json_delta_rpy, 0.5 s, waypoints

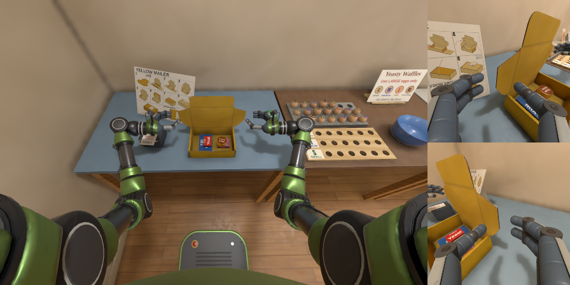R 665 -199 1004, 71 65 -26, 67 -74 0, 40, tips 0 -29 146, 12 28 146, -12 28 146. L 665 204 1005, 72 -65 -26, -67 -74 0, 51, tips 0 35 145, 12 -33 146, -12 -34 146. Base. Camera 105 0 1592, 57 0 -82, 0 -100 0

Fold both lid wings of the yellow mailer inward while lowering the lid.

{"right": {"position": {"x": 36.7, "y": 47.6, "z": -0.5}, "thumb": {"thumb_x": 0.0, "thumb_y": 0.4, "thumb_z": -0.7}, "index": {"index_x": 0.0, "index_y": 0.1, "index_z": -0.1}, "middle": {"middle_x": 0.0, "middle_y": 0.9, "middle_z": 0.1}}, "left": {"position": {"x": 35.6, "y": -46.4, "z": 0.4}, "rotation": {"roll": 0.0, "pitch": 0.1, "yaw": 0.4}, "grip": 0.29, "thumb": {"thumb_x": 0.0, "thumb_y": -9.3, "thumb_z": -1.0}, "index": {"index_x": 0.0, "index_y": 6.9, "index_z": 0.0}, "middle": {"middle_x": 0.0, "middle_y": 6.9, "middle_z": 0.0}}, "base": {"forward": 0.0, "left": -0.2, "turn_left": 0.0}}
